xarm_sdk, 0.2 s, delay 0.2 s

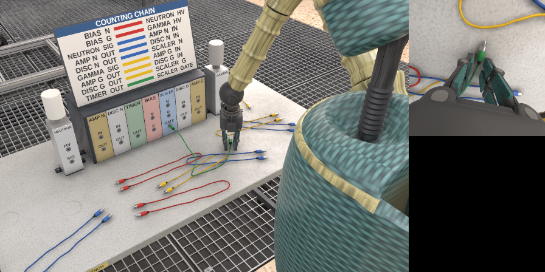R 655 -250 20, 5 -5 -100, -68 -74 0, 23. Camera -209 644 961, 61 -53 -59, -67 -74 -3
arm.set_servo_cartesian([655.3, -249.5, 20.0, 179.9, -4.2, -42.5])
arm.set_gripper_position(172)

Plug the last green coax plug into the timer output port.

arm.set_servo_cartesian([655.6, -249.6, 16.5, 180.0, -4.1, -42.4])
arm.set_gripper_position(98)
